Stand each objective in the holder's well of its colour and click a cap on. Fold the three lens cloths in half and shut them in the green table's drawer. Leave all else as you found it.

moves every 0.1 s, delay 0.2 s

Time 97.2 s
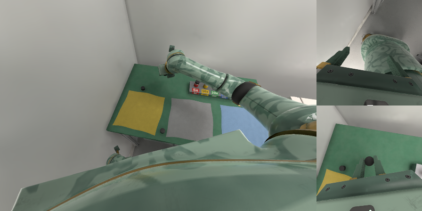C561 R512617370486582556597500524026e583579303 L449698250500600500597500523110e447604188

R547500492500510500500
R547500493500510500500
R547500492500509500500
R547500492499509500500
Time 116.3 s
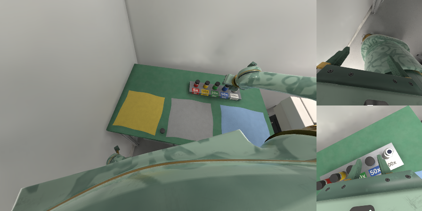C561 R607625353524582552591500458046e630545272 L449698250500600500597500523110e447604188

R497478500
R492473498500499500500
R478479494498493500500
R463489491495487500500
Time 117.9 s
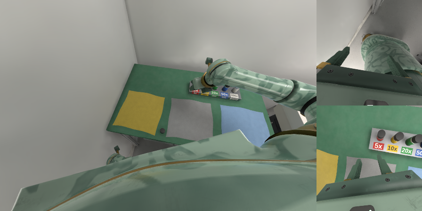C561 R549616338493592538597498522046e617565285 L449698250500600500597500523110e447604188

R463507466499487500500
R467509460499488500500
R469510457499488500500
R470510457500488501500e482523495
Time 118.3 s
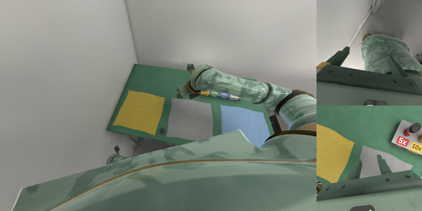C561 R531618328486594531590499543046e608574290 L449698250500600500597500523110e447604188

R470510458500487501500e480525493
R470511457500487500500e477524493
R470510458500488500500e474523493
R471511458499488500500
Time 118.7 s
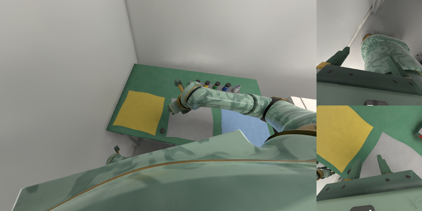C561 R518622310480594528581500558046e600583288 L449698250500600500597500523110e447604188

R477514463499491500500
R485516469500494500500
R492514478
R497510487
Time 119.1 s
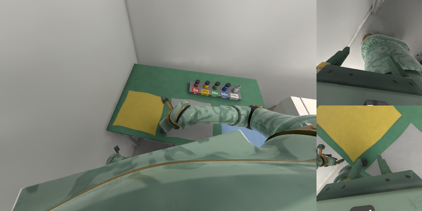C561 R506627294476594524571500571046e590592285 L449698250500600500597500523110e447604188

R499505494
hold
hold
hold
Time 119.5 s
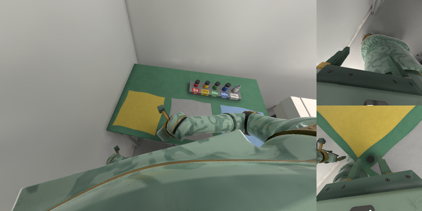C561 R504632287475594524569500572046e588595282 L449698250500600500597500523110e447604188

R500501500
R500503500
R501507500
R501510500
R501513500
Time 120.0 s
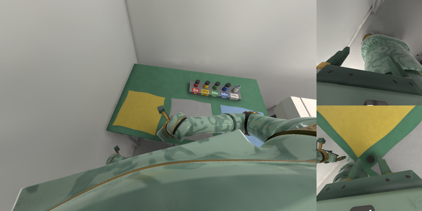C561 R504633287475594524569500572046e588595281 L449698250500600500597500523110e447604188

R501514499
R501513499
R501511500
R501508500
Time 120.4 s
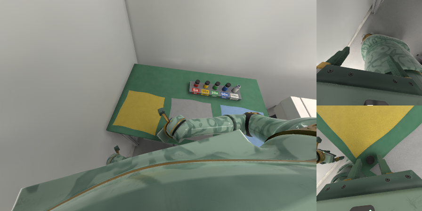C561 R504638287475594524569500572046e589595280 L449698250500600500597500523110e447604188

R501504500
R500501500
R500500500
hold
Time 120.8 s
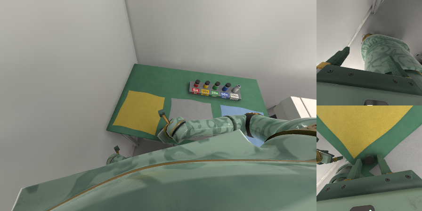C561 R504641287475594524569500572046e590595280 L449698250500600500597500523110e447604188

hold
R500500499500500500460
R500500500500500500460
R500500500500500500472
hold
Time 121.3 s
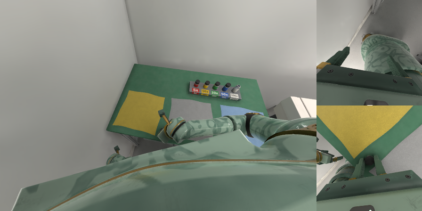C561 R504641287475594524569500572025e590595280 L449698250500600500597500523110e447604188

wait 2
R500494501
R501487504
R502478509
R505472515500501500500
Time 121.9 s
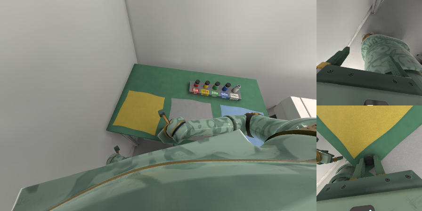C561 R504641287475594524569500572026e590595280 L449698250500600500597500523110e447604188

R513472525500505500500
R521477534500509500500
R526482540499512500500
R529485542500512500500e522478507
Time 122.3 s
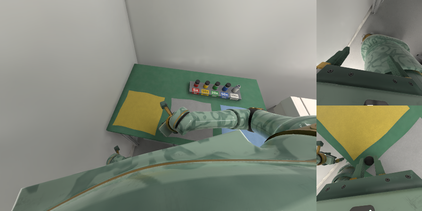C561 R507630294476594524571500570026e592591285 L449698250500600500597500523110e447604188

R530486544500512499500e522478505
R530486543500512500500
R530486543500513500500
R530487543501513500500
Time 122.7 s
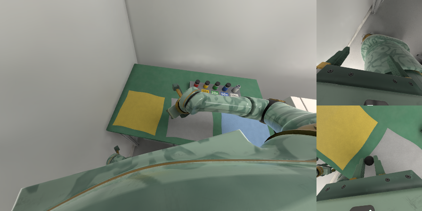C561 R519624311480594527582500557026e601582288 L449698250500600500597500523110e447604188

R531487541501513499500
R534488537500512499500
R541491527500514500500
R548495518501515500500
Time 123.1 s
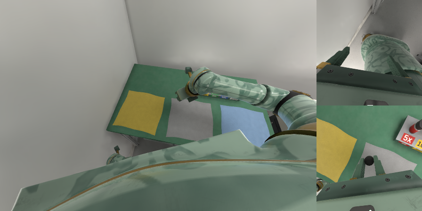C561 R532618328486594531591500541026e608572290 L449698250500600500597500523110e447604188

R552498512501516500500
R553499510500516500500
R554499510500516500500
R554499509500515499500
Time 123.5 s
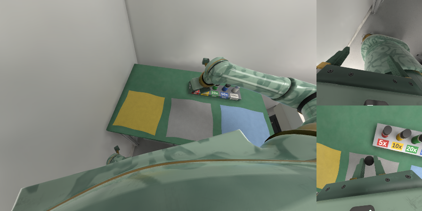C561 R551616337493594533598500521026e619562285 L449698250500600500597500523110e447604188

R554499509500515499500
R553499509500516500500
R554498509500516500500
R554498508500515500500
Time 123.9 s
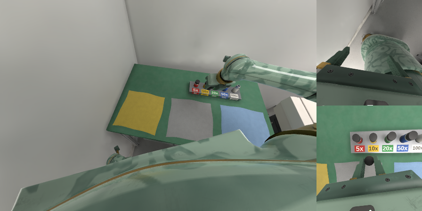C561 R573616341501594534600500499026e627550277 L449698250500600500597500523110e447604188

R554498509500515500500
R553499509500516500500
R553499509500516499500
R552500508500515499500
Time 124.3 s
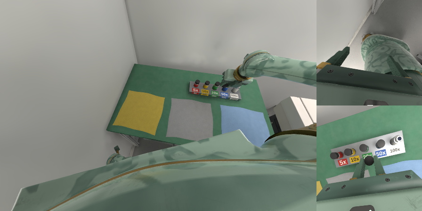C561 R596616345508594533597500476026e631538272 L449698250500600500597500523110e447604188

R544503506500513499500
R532508504501510500500
R517511502
R506511501
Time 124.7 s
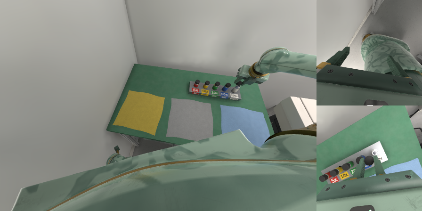C561 R617616348515594530590500456026e632534270 L449698250500600500597500523110e447604188

R500507500500500499500
hold
hold
hold
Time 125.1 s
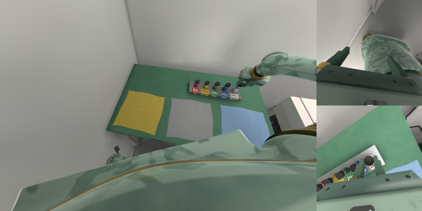C561 R621620349516594530588500452026e632536271 L449698250500600500597500523110e447604188

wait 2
R500500501500500501500
R500501501
R500502501
R501503501
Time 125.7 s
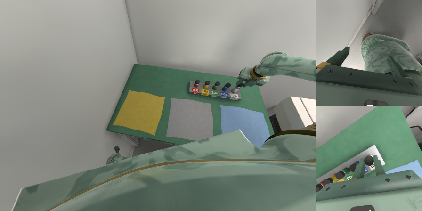C561 R621621349516594530588500452026e632537271 L449698250500600500597500523110e447604188

R500503501
R500503500
R500503500
R500504500
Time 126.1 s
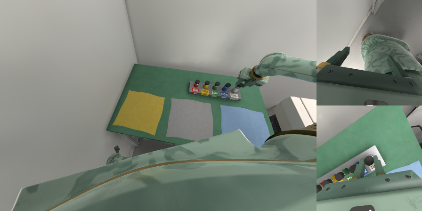C561 R621622350516594530588501452026e632538271 L449698250500600500597500523110e447604188

R499504500
R500504499
R500503500
R500503500
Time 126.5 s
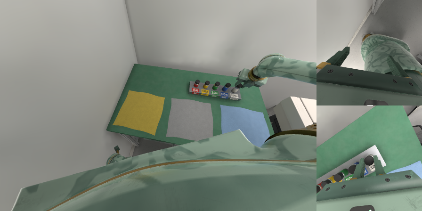C561 R621624350516594530588501452026e632539271 L449698250500600500597500523110e447604188

R500503500
R500503500
R500505500
R500506500
hold
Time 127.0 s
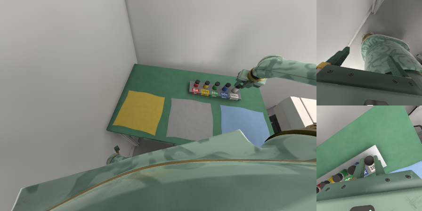C561 R621625350516594530588501452026e632540272 L449698250500600500597500523110e447604189

R500506500
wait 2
R500504500
R500503500
R500501500
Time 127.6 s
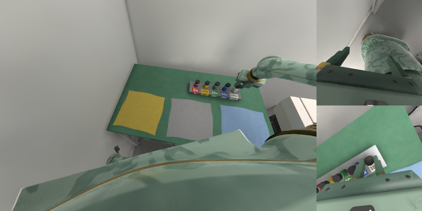C561 R621625350516594530588501452026e632540272 L449698250500600500597500523110e447604189

R500499500
hold
hold
R500499500500500500516
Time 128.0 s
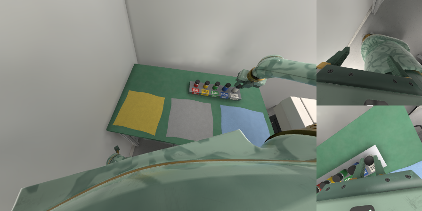C561 R621625350516594530588501452026e631540271 L449698250500600500597500523110e447604188

hold
hold
hold
R499497499
